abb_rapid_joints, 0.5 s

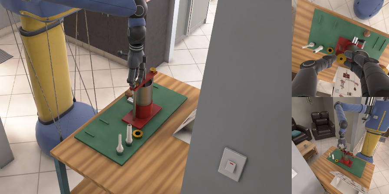R joints 104 37 -114 88 -75 12 34, 858 -279 1140, -1 0 -100, -29 96 0, 20, tips 0 -22 176, 15 20 178, -15 21 177. Torso joints 894. Base. Camera 1561 -1261 2030, -42 65 -63, 82 58 5
MoveAbsJ [104.1,36.6,-113.6,87.8,-75.5,11.8,33.6], vmax, fine, tool0;
g_MoveTo 19.8;
Set_thumb [0.0,-22.0,175.8];
Set_index [15.2,20.1,177.6];
Set_middle [-15.2,20.7,177.5];
Set_torso [893.9];
Set_base [0.0,0.0,0.0];

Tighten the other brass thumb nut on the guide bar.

MoveAbsJ [100.4,37.8,-107.1,87.2,-79.5,8.9,88.0], vmax, fine, tool0;
g_MoveTo 4.7;
Set_thumb [0.0,-11.0,171.8];
Set_index [15.2,12.1,174.6];
Set_middle [-15.2,11.7,174.5];
